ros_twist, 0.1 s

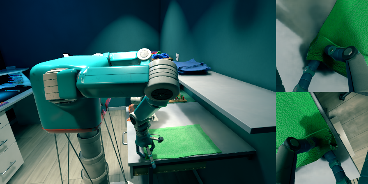R 324 -154 765, 14 0 -99, -95 -28 -13, 16, tips 0 -16 123, 96 0 108, 0 14 123, -97 0 108. L 330 59 765, 14 0 -99, 95 -29 14, 15, tips 0 15 124, 96 0 108, 0 -14 124, -96 0 109. Base. Camera 273 -728 1298, 3 94 -33, 100 -5 -3

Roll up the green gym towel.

right_twist: {linear: {x: -0.003, y: -0.001, z: -0.003}, angular: {x: 0.00, y: 0.00, z: 0.00}}
right_gripper: {position: 0.011}
right_thumb: {thumb_x: 0.000, thumb_y: 0.000, thumb_z: 0.000}
right_index: {index_x: 0.000, index_y: 0.000, index_z: 0.000}
right_middle: {middle_x: 0.000, middle_y: -0.016, middle_z: 0.001}
right_ring: {ring_x: 0.000, ring_y: 0.000, ring_z: 0.000}
left_twist: {linear: {x: 0.000, y: 0.000, z: 0.000}, angular: {x: 0.00, y: 0.00, z: 0.00}}
left_gripper: {position: 0.000}
left_thumb: {thumb_x: 0.000, thumb_y: 0.000, thumb_z: 0.000}
left_index: {index_x: 0.000, index_y: 0.000, index_z: 0.000}
left_middle: {middle_x: 0.000, middle_y: 0.010, middle_z: 0.001}
left_ring: {ring_x: 0.000, ring_y: 0.000, ring_z: 0.000}
cmd_vel: {linear: {x: 0.000, y: 0.000}, angular: {z: 0.00}}
